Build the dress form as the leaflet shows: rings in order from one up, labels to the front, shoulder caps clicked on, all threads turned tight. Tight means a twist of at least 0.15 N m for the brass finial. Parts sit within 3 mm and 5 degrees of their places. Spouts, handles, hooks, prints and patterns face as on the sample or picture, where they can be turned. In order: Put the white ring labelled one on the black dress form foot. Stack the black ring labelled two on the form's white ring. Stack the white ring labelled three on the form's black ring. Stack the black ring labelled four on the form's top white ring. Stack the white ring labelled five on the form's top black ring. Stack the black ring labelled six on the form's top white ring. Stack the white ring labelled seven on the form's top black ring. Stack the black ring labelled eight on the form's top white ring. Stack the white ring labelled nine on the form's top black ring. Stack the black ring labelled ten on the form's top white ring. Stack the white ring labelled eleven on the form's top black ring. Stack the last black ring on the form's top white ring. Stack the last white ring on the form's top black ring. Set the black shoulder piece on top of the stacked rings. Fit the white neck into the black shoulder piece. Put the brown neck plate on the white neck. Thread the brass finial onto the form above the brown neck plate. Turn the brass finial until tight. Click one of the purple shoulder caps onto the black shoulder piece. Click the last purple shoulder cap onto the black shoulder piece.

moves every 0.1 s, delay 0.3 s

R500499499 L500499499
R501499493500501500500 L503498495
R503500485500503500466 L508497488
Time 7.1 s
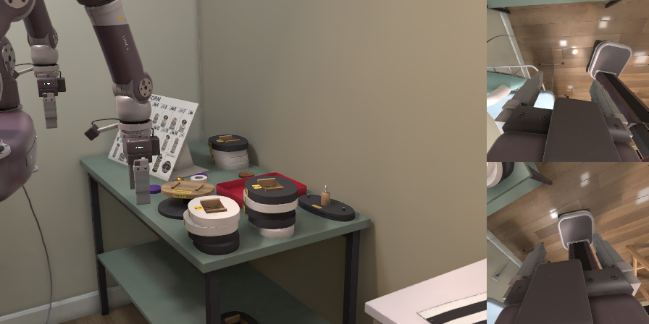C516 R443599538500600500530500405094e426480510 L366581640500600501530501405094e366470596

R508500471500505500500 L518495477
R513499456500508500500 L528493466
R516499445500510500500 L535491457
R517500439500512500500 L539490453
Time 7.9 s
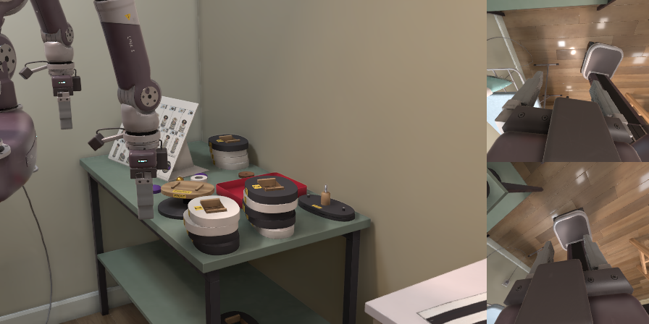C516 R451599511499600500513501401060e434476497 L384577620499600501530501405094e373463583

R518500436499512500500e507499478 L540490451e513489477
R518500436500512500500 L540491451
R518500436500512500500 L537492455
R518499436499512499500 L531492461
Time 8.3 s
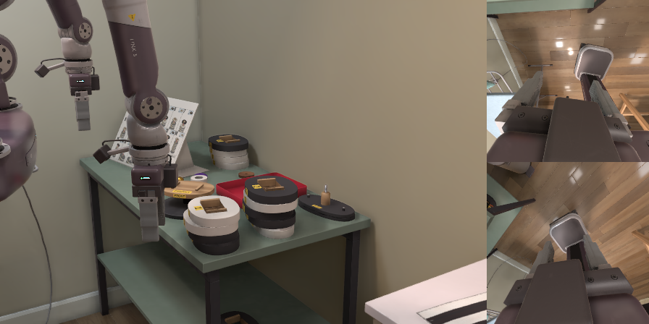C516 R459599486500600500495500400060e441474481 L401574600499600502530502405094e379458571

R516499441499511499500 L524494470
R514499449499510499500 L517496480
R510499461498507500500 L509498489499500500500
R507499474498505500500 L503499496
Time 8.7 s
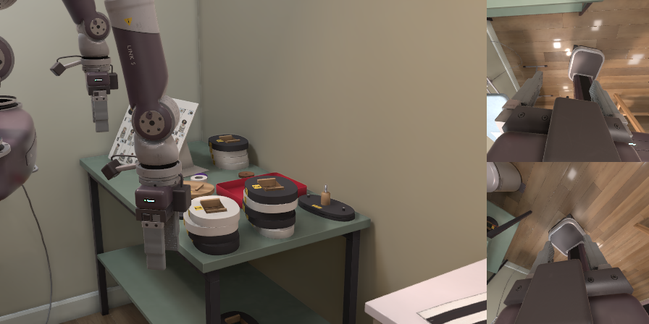C516 R467599460500600501478501402060e446475462 L416571583500600501530501405094e383456562

R504499485
L499499500
L499499500
hold
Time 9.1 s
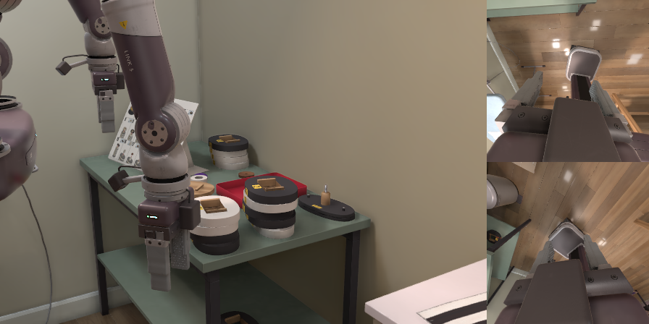C516 R471599446500600501469501405060e447476450 L419570578500600501530501405094e385456560

hold
hold
hold
L498499500
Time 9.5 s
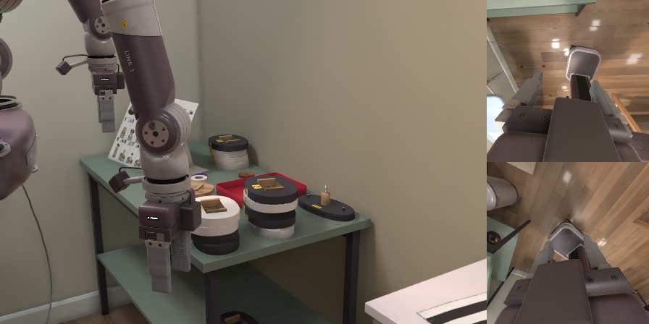C516 R472599445500600500469500405060e448476449 L419570578500600501530501405094e385456560

R498498500
hold
R499499500
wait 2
B503504501
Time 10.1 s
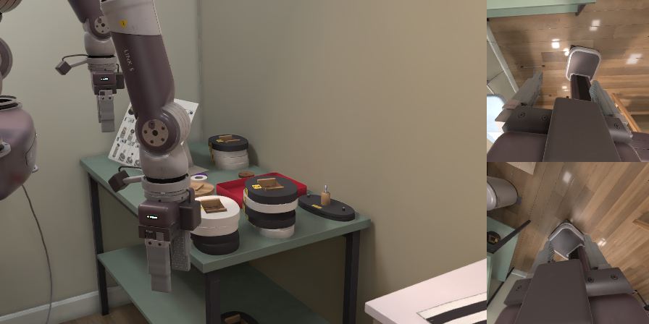C516 R472598445500600500469500405060e447476449 L419570578500600500530501405094e384455560

B507510503
B513518506
B518525508
B522532510
B526538512
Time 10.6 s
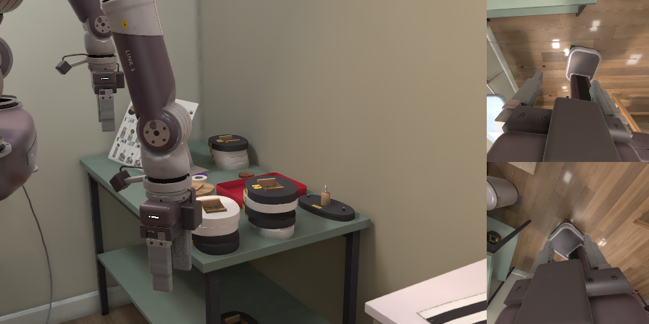C516 R472599447500600500469500405060e448476452 L419569580500600501531501405094e385455562

B530543514
B534548515
B536552516
B538555517
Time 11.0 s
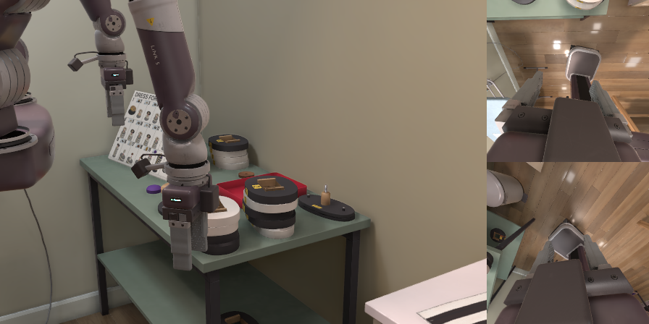C516 R478599465500600500472500404060e454476469 L422570597500600501533501406094e388456577

L499500502 B540557518
B541559519
B541560519
B541559519
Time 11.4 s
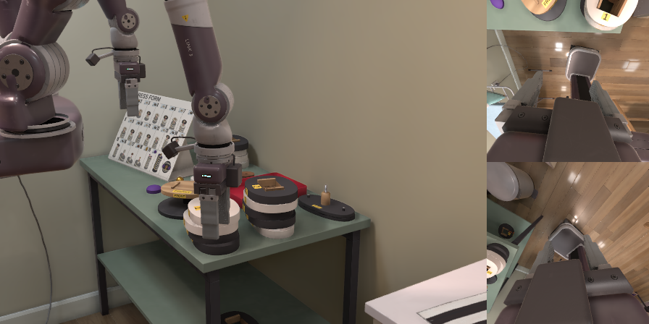C516 R488599495500600500476500403060e463476498 L425570624500600501538501407094e392456603

B541558519
B539556518
B537553516
B534549515
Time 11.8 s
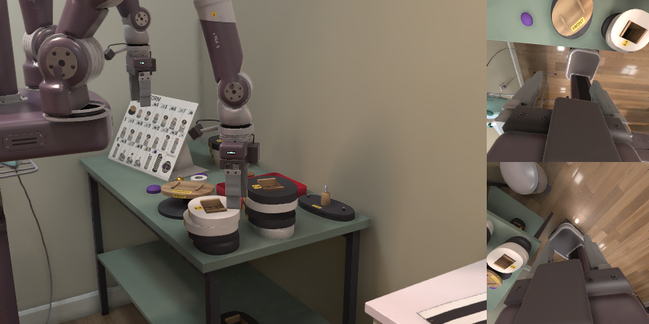C516 R496599532500600500482500402060e472476533 L427570657500600500543501410094e394456634

B531544514
B527539513
B523533511
B519527509
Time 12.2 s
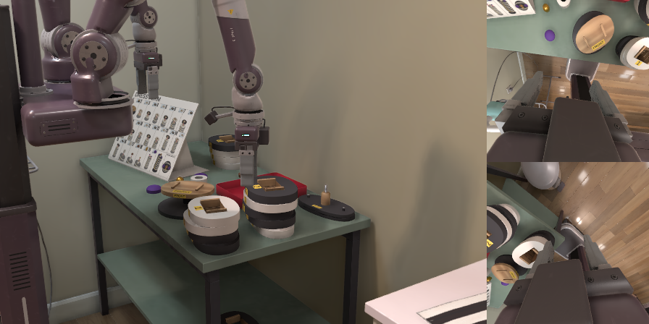C516 R503598565500600500487500401060e478476564 L427570687500600500547500412094e396455661

B514520506
B509513504
B504506502
B507503500
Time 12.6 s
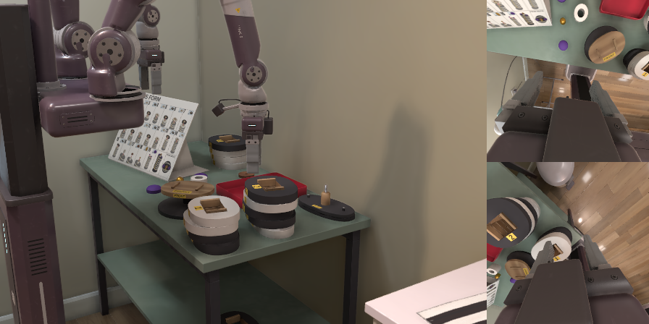C516 R505598586500600500490500400060e481476585 L425570706500600500550500413094e395455679

B516504499
B529508500
B541512500
B552516500
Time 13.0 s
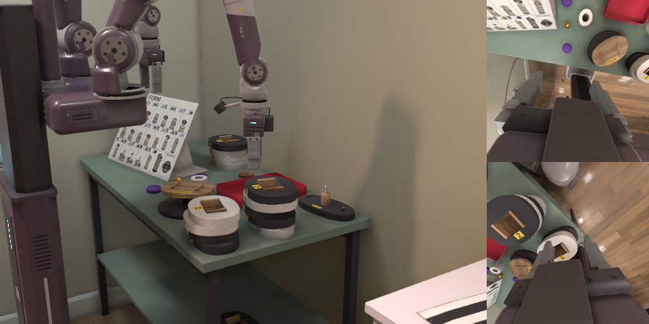C516 R506598591500600500491500400060e482476590 L425570710500600500551500414094e396455684

B559518499
B562518499
B562518500
B559518500
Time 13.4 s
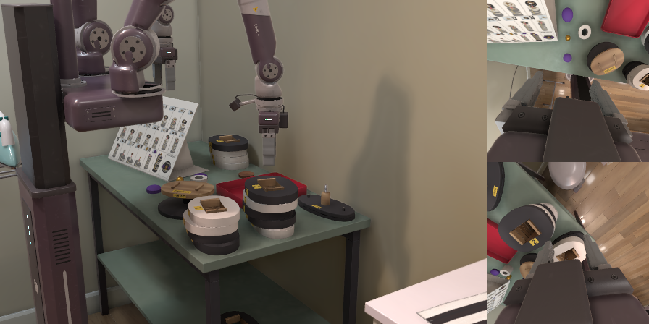C516 R518598603500600500491500400060e494476602 L437570722500600501551501414094e408456696

B554517500
B546514499
B536510500
B524507500
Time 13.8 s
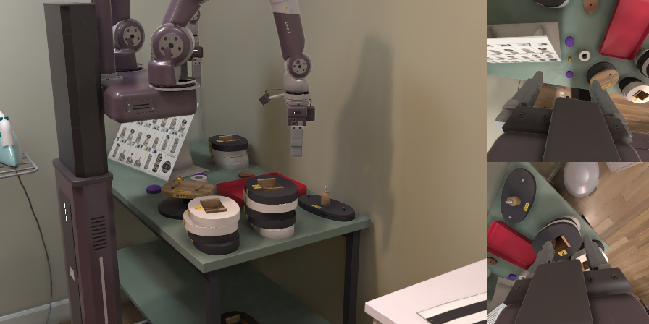C516 R537599623500600500491500400060e512476622 L456570742500600500551501414094e426455716

hold
B502505500
B499513500
B500525500
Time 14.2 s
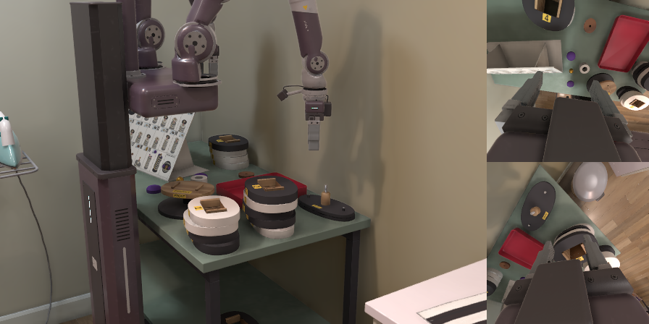C516 R548599636500600500491500400060e523476634 L468570755499600500550500414094e437455728

B501535500
B502545500
B502553500
B502559500
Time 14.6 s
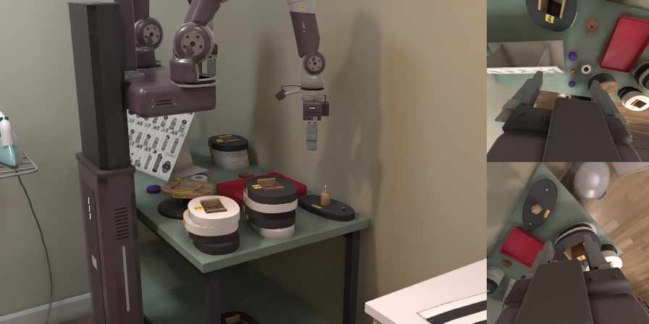C516 R545599638500600501490501400060e521476639 L465569757500600501550501414094e435455733

B502564500
B502568500
B501570500
B501570500
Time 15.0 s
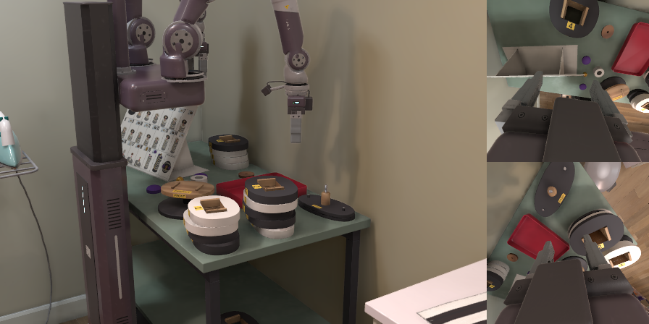C516 R536599659500600500491500400060e511476658 L455570778500600500551501414094e425456752

B502568500
B502564500
B502559500
B502553500
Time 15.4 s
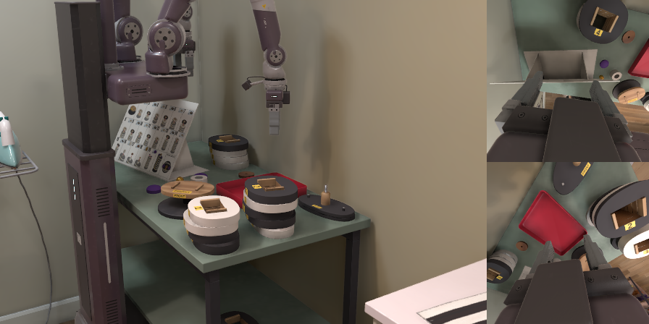C516 R521599684500600500491500400060e497476683 L441570803500600500550501414094e411456777

B501545500
B501536500
B501526500
B500515500
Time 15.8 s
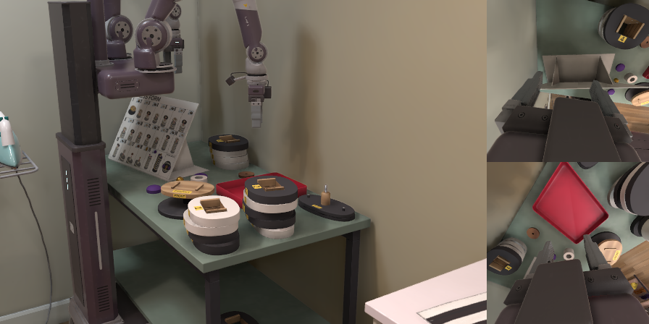C516 R509598707500600500490500400060e485476705 L428570826500600500550500414094e399456799

hold
hold
hold
hold
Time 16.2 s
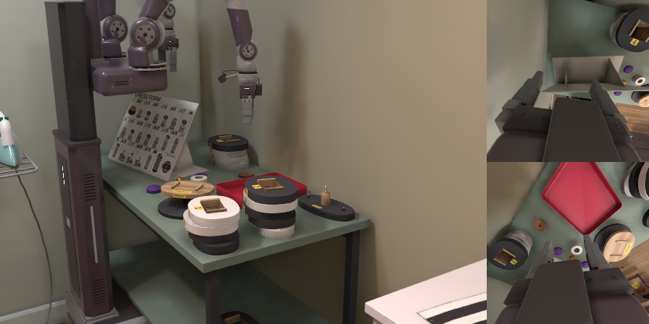C516 R503598717500600500491500400060e479476715 L423570836500600500550500414094e393455810

hold
hold
hold
hold
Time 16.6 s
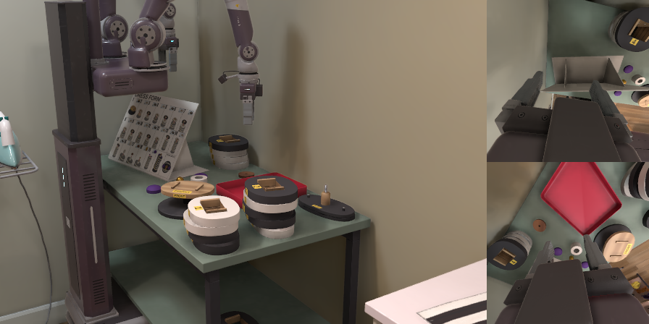C516 R504599716500600500490500400060e479476716 L423570835500600501550501414094e393456810

hold
R496501492500502500500
R493503483500506500500
R488507469500510500500
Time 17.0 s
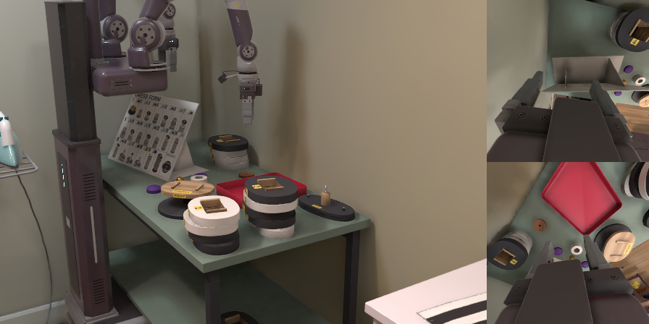C516 R503599717500600500490500400060e479476716 L423570836500600500550501414094e393456810

R484510457500514500500
R481512448500516500500
R479513444499517500500
R479513442499518500500
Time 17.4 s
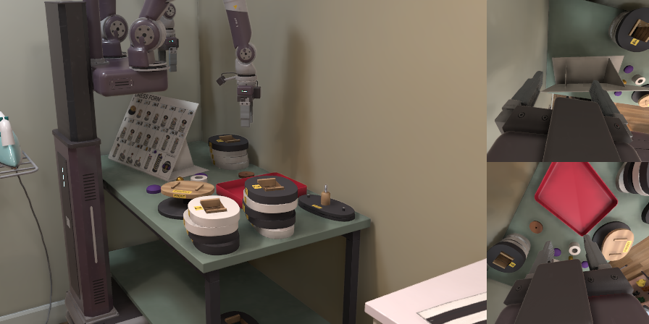C516 R501600710500600500483500402060e479477711 L423570836500600500550500414094e393456810

R478514442499519500500
R479513442499519500500
R478513443499518500500
R479513443499518500500
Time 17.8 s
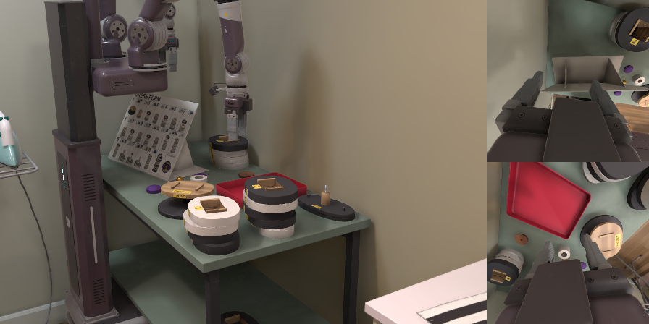C516 R493606687500600501459500409060e478481693 L423570835500600500550500414094e393456810

R479513443499518500500
R478513442499518500500
R478513442499519500500
R479513443499519501500
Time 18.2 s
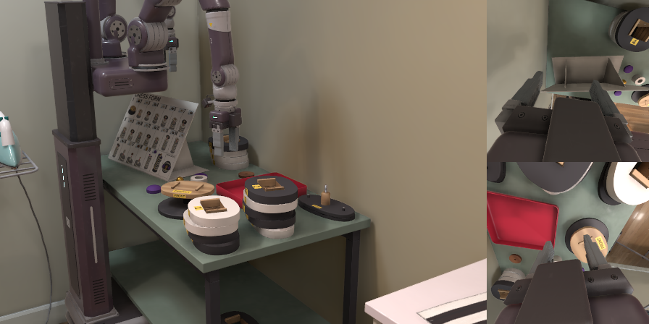C516 R485612664500600501437501423060e472487674 L423570835500600500550500414094e393456810

R479513443499518501500
R479513443499518500500
R480513445498518500500
R482511452498516500500
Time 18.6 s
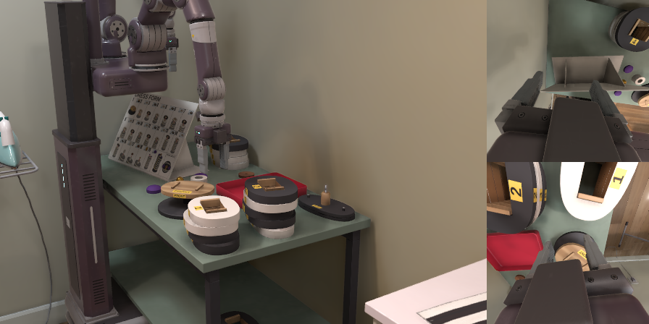C516 R477618640500600501418501442060e463495658 L423570835500600500550500414094e393456810

R485509460499513501500
R489506470499509501500
R493504481499506500500
R497501491
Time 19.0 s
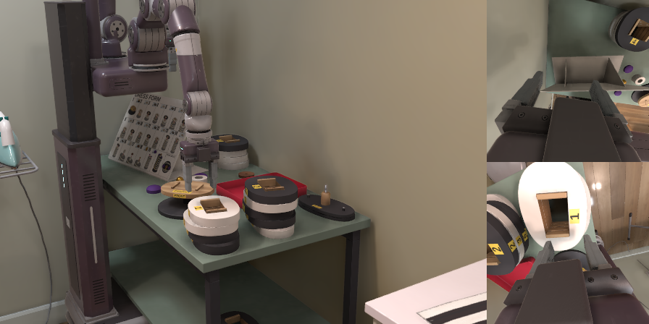C516 R469624617500600501407501464060e454506648 L423570835500600500550500414094e393456810

R499499497499501500500
hold
hold
hold
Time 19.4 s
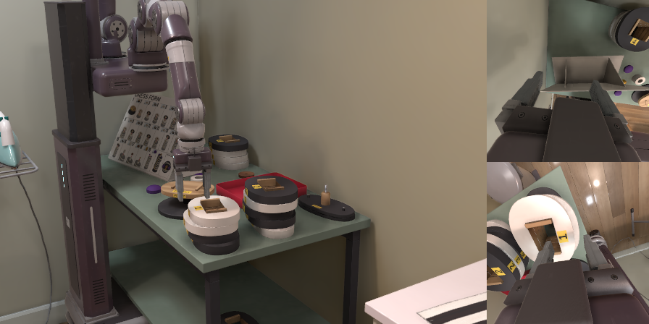C516 R466626608500600501404500474060e451511644 L423570835500600501550501414094e393456810

hold
R500499501
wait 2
R502505501
R503512501
R503519501
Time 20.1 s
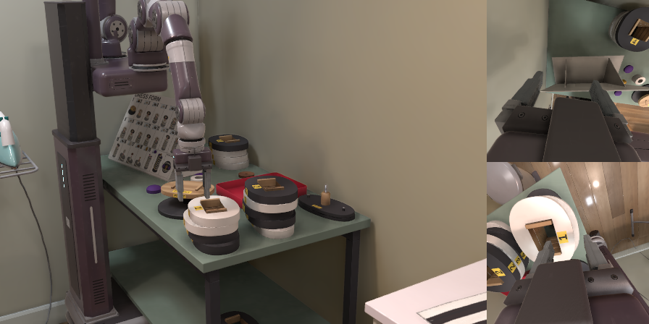C516 R466626608500600500404500474060e451511644 L423570835500600501550501414094e393456810

R502522501
R501519501
R500513501
R499507501
